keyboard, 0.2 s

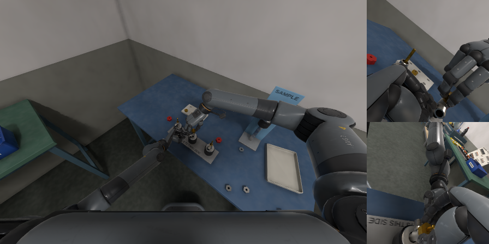R 58 571 386, 1 100 0, -92 1 -40, 18, tips 16 30 123, 25 63 125, 6 64 124, -13 41 60. L 21 610 379, 96 25 9, 9 0 -100, 0, tips 23 -44 81, 24 -48 124, 6 -44 75, -13 -40 67. Base. Head 0 52. Camera 695, 0 79 62, 100 0 0

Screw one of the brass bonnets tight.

R> w1 e21 x15 ring 0 1 -2
